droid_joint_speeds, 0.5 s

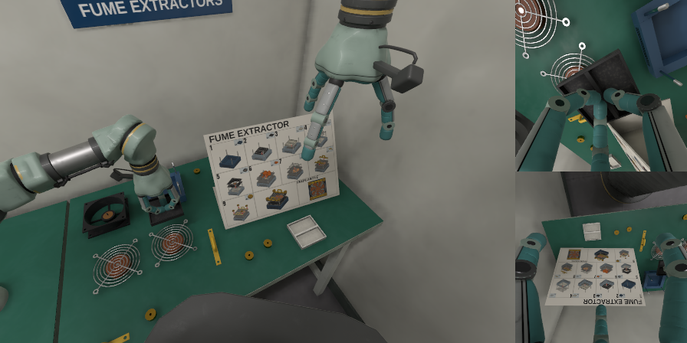R joints 117 20 -85 92 -109 128 121, 449 -56 432, 0 0 -100, 0 100 0, 142, tips 0 -82 147, 71 41 147, -71 41 147. L joints 65 59 -69 106 -140 113 42, 459 339 121, 0 0 -100, 83 56 0, 4, tips 0 13 146, 7 -5 144, -7 -5 144. Torso joints 391. Base. Head 9 44. Camera 107 15 649, 71 12 -70, 16 -99 0

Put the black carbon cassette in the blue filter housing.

[0.00, 0.00, 0.00, 0.00, 0.00, 0.00, 0.00, 0.00, 0.000, 0.000, 0.000, 0.000, 0.000, 0.000, 0.000, 0.000, 0.000, 0.25, -0.29, -0.12, -1.10, 0.08, -0.11, -0.76, 1.00, 0.000, 0.000, 0.000, 0.000, 0.000, 0.000, 0.000, 0.000, 0.000, 0.000, 0.000, 0.000, 0.000, 0.00, 0.00]
